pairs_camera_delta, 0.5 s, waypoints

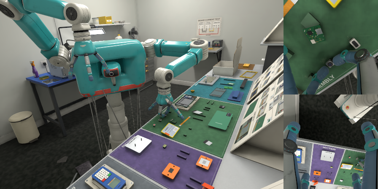R -208 -84 656, 7 92 39, 94 -20 29, 126, tips 0 -73 123, 72 0 123, 0 72 123, -72 0 123. L 121 108 851, 8 92 38, -60 35 -72, 15, tips 0 14 112, 96 0 108, 0 -14 111, -96 0 108. Base. Camera 447, -7 -92 -39

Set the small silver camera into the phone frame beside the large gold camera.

R: position x=+0 y=+0 z=+0 rotation rx=-0.1 ry=+0.0 rz=+0.0 | L: position x=+0 y=+0 z=+0 grip=-15 thumb thumb_x=+0 thumb_y=-8 thumb_z=+0 index index_x=+0 index_y=+0 index_z=+1 middle middle_x=+0 middle_y=+7 middle_z=+0 ring ring_x=+0 ring_y=+0 ring_z=+0 | base forward=+0 left=+0 turn_left=+0.0
